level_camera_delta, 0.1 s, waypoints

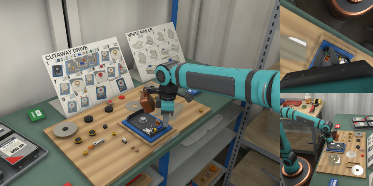R 112 592 772, 0 100 0, -7 0 -100, 21. Base. Camera 647, 1 51 86, 100 -1 0

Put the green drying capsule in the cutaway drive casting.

R500495500500501500494 B500500500
